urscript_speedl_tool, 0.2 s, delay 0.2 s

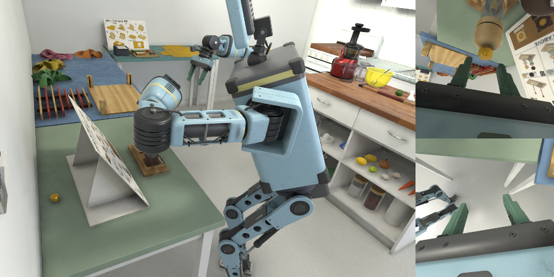R -22 437 1375, -32 87 -37, -75 0 66, 66. L -212 483 1026, -51 73 45, -66 0 -75, 46. Base. Camera 678, 5 49 87, 99 -11 0

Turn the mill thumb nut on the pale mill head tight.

speedl(in_tool([0.000, 0.000, 0.000, 0.00, 0.00, 0.00]), a=5) # right
rq_move(102) # right
speedl(in_tool([-0.036, 0.002, -0.044, -0.74, 0.47, -1.11]), a=5) # left
rq_move(147) # left
set_base([0.000, 0.000, 0.00])
